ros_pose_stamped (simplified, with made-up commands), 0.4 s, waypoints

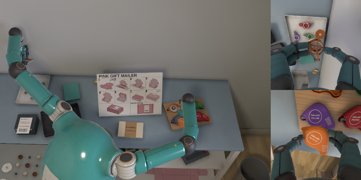R 609 -238 82, 1 -1 -100, 85 -53 2, 66, tips 0 -41 145, 12 39 147, -12 44 147. L 219 777 235, 1 -1 -100, 77 63 0, 36, tips 0 27 130, 12 -26 131, -12 -26 131. Base. Camera -367 -605 1652, 49 38 -79, 64 -76 3
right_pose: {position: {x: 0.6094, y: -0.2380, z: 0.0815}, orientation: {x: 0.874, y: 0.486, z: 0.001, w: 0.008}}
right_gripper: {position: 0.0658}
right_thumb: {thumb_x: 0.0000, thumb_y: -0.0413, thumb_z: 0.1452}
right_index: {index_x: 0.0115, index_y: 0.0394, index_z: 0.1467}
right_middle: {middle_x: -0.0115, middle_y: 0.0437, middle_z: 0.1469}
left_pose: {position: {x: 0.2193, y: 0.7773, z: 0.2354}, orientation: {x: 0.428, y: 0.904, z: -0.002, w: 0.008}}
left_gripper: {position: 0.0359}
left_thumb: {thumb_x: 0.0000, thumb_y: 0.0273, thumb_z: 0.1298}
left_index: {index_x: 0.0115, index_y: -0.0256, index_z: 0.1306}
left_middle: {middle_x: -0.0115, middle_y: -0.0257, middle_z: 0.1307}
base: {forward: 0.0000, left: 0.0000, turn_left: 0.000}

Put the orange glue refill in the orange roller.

right_pose: {position: {x: 0.6095, y: -0.2380, z: 0.0815}, orientation: {x: 0.874, y: 0.486, z: 0.001, w: 0.008}}
right_gripper: {position: 0.0507}
right_thumb: {thumb_x: 0.0000, thumb_y: -0.0290, thumb_z: 0.1438}
right_index: {index_x: 0.0115, index_y: 0.0294, index_z: 0.1456}
right_middle: {middle_x: -0.0115, middle_y: 0.0347, middle_z: 0.1465}
left_pose: {position: {x: 0.2295, y: 0.7495, z: 0.3122}, orientation: {x: 0.493, y: 0.870, z: -0.001, w: 0.008}}
left_gripper: {position: 0.0209}
left_thumb: {thumb_x: 0.0000, thumb_y: 0.0214, thumb_z: 0.1276}
left_index: {index_x: 0.0115, index_y: -0.0210, index_z: 0.1295}
left_middle: {middle_x: -0.0115, middle_y: -0.0200, middle_z: 0.1286}
